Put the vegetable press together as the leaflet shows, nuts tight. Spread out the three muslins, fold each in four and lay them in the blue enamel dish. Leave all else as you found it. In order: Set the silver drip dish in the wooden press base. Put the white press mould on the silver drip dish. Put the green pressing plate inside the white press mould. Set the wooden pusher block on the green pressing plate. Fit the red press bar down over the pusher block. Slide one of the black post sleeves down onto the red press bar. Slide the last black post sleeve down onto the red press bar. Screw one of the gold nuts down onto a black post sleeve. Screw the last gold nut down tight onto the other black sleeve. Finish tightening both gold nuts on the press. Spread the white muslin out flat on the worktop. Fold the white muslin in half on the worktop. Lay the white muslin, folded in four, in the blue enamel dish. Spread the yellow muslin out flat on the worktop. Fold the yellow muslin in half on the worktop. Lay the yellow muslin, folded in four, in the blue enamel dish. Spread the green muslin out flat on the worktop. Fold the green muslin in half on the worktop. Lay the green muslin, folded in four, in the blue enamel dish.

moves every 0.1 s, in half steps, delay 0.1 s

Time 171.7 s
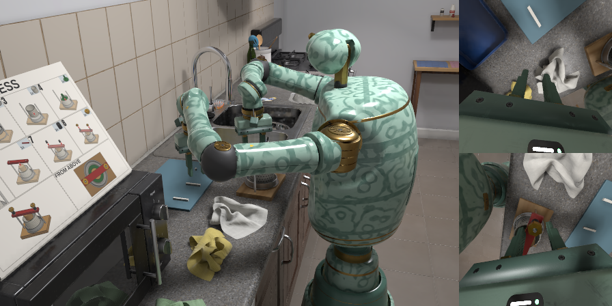C523 R515643580501600500403501477043e523589652 L471644551500600500593500538030e491604484

hold
hold
R502500499500500500497
hold
R500500500500500500497
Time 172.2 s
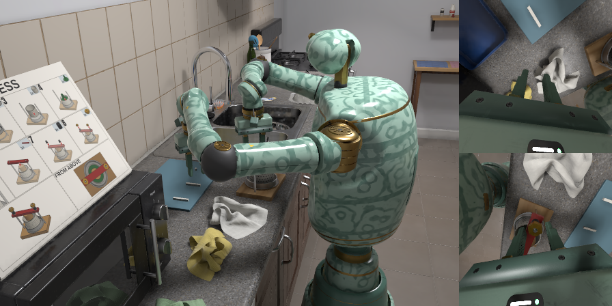C523 R515643580501600501403501477040e523589652 L471644551500600500593500538030e491604484

hold
R501498502500500500497
R502498501
R502498499501500502497
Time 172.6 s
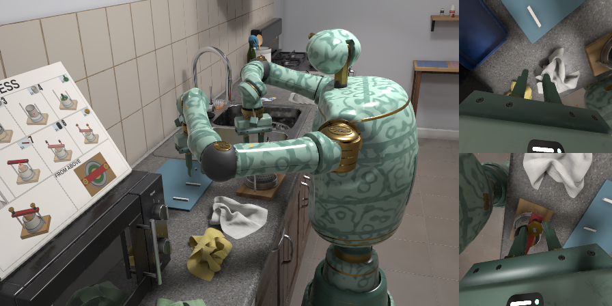C523 R515643580501600501403501477034e523589652 L471644551500600500593500538030e491604484

hold
R502500499500500500497
hold
R500500500500500500497
